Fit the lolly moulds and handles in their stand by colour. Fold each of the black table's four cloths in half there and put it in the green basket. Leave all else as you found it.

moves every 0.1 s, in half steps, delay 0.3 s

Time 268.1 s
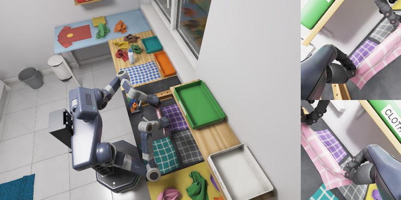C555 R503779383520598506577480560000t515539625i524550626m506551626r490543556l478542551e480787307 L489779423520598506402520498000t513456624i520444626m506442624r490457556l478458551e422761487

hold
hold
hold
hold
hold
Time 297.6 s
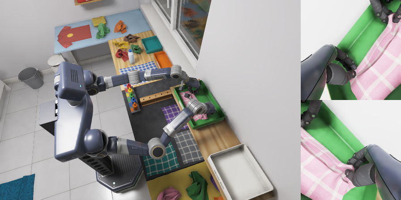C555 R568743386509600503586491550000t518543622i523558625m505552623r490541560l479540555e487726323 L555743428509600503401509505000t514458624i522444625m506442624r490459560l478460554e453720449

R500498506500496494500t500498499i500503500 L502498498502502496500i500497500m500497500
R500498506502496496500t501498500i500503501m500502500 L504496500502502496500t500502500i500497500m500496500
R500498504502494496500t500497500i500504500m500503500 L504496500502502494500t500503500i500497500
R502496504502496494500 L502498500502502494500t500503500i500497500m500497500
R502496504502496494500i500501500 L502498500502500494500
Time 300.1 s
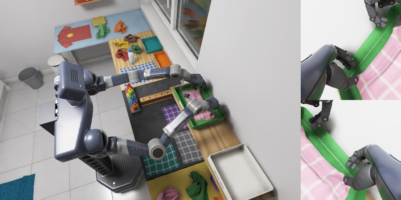C555 R575733390528596509578472556021t515529624i524564626m507564625r490540566l479539559e488725323 L562733429528595509404528510020t515471625i524435625m506435625r490460566l478461559e453719450

hold
R490488496500500504500t500499500i500501500m500501500 L490486498498500504500t500501500i500499500m500499500
R484476495498500508500t500498500i500503500m500503500 L486474497498500508500t500502500i500498500m500498500
R482468493496500510500 L482468495496500510500
R478468493497500512500t500498500i500503500m500503500 L476470495496500510500t500503500i500497500m500497500
R473468489497500512500 L472470495497498512500
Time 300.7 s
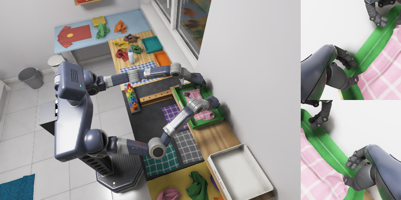C555 R574731390526596509578474556021t515528624i524565626m507565625r490540566l479539559e488723323 L561730429526596508404525509021t515471625i524435625m506435625r490460566l478461559e453717450

R467472488495500512500t500498500i500502500m500502500e504470500 L466470496497498512500t500503500i500498500m500497500
R463474484495500514500e502472494 L462474492495498514500
R461474482495500514500t500498500m500502500 L460476492495496514500i500498500
R465478486497500512500i500501500 L464478492497496512500
R471484489498500508500 L472482495496498508500
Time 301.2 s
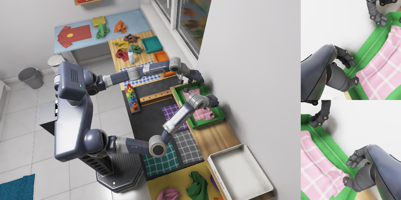C555 R567723387515599505581485557028t515526624i524569626m507569625r490540566l479539559e489716323 L554723427515599505401515508029t515475625i524432625m506431625r490460566l478461559e454711449

R484492495498500506500 L484490499498498506500
hold
hold
R496498500 L496500500
hold
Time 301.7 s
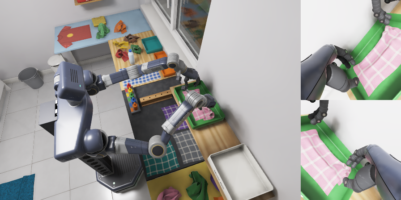C555 R561719384506600502582494557031t514524624i524570626m507570625r490540566l479539559e489712322 L548719426506600502400506505031t515476625i524430625m506430625r490460566l478461559e454707449

hold
R502506498496502496500m500499500 L492498502
R510514496492504492500t501501500i500499500 L490498504
R514518495490504491500 L488498507
R514520495487506489500 L484498507
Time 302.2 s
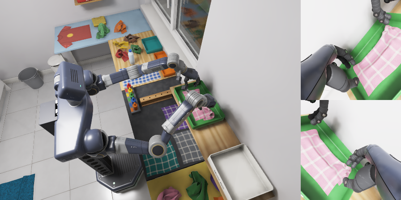C555 R561719384507600502582494557031t514524624i524570626m507570625r490540566l479539559e489712322 L547719426506600502400506505031t515476625i524430625m506430625r490460566l478461559e454708449

R514522495487506489500i500499500m500499500 L484496509
R514522495487506489500 L484496507e493498514
R516520493487506489500i500499500 L484496507e495500512
R516520493487506489500 L486496509e498502506
R516522493488506491500t500505499i500497499m499497499 L486496507e496504506
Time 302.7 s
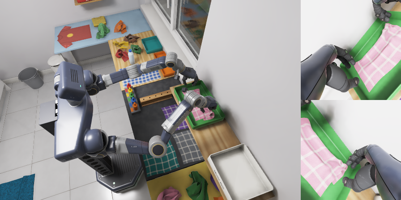C555 R566725382516598490584492554029t515525624i524569626m507569625r490540566l479539559e489714322 L545718428506600502400506505031t515476625i524430625m506430625r490460566l478461559e453709452

R514524493490506491500t499500500i500499500m500499500 L486498505e496502508
R510528496492504490500t499500500 L488498505
R506532496494502494500 L490496504
R502532496
R498528498498502498500
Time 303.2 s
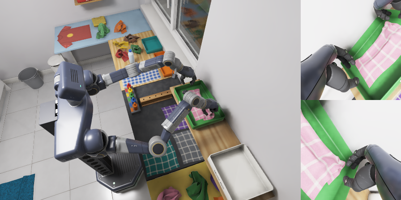C555 R571731380524595479586490550025t515527624i524567625m506567625r490540566l479539559e489716323 L542718429506600502400506505031t515476625i524430625m506430625r490460566l478461559e451710455

R496526500
R496526500
R498524498
R498522500
R496516500
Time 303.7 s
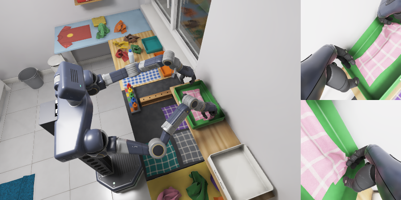C555 R572740379526594476586489549026t515526624i524567626m507567625r490540566l479539559e488721322 L541718430506600502400506505031t515476625i524430625m506430625r490460566l478461559e451710456

R496510500
R496506500
R496508500t501500500
hold
hold
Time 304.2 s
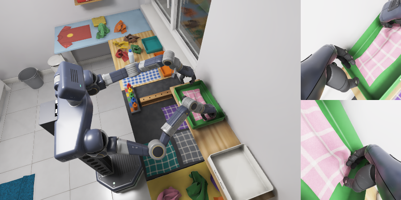C555 R572744379526594476586489549026t514526624i524567626m507567625r490540566l479539559e488724322 L541718430506600502400506505031t515476625i524430625m506430625r490460566l478461559e451710456

R500506498t503499501
hold
Rt504499501
hold
L500500498
Rt504498501
hold
Rt504498501
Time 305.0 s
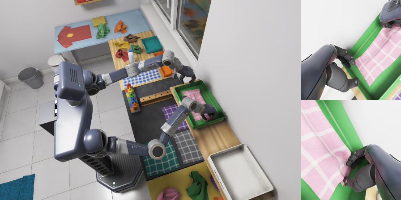C555 R572744379526594476586489549025t514527624i524567626m507567625r490540566l479539559e488724322 L541718430506600502400506505031t515476625i524430625m506430625r490460566l478461559e451710456

Rt505498501
hold
R498508498504500500500
R498508498506500498500e499504488
R496506496508502496500t505499500m500499500e497510484
R496506496510502496500
R496506498510502494500t505499500i500499500
R496506498510502494500
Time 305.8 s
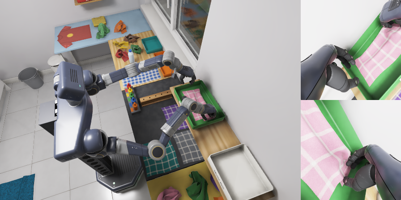C555 R572744379527594478586487549026t514527625i524567626m507567625r490540566l479539559e488725320 L541718430506600502400506505031t515476625i524430625m506430625r490460566l478461559e451710456

R496506498508502496500
R496506498508502496500
R496506498510500494500t502500500
R496506498510500494500
R496506498508502496500t501502500i500498500m500499500
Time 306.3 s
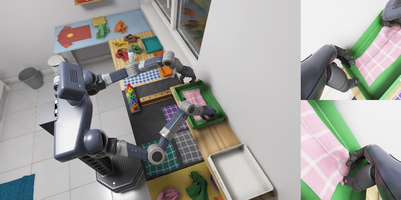C555 R571744378531594484586479546024t515527624i524566626m507566625r490540566l479539559e487728317 L541718430506600502400506505031t515476625i524430625m506430625r490460566l478461559e451710456

R498506498508502496500t501507499i500495499m499496499r500501499l500500499
R498504498510502494500t502513497i499493498m499493498r500500497l501500497
R498502496510502494500t501498501i500501500m500500501r500500501l501500500
R496500498510502494500m500502501l500500501
R496496496508502494500t500491502i501504501r500500502
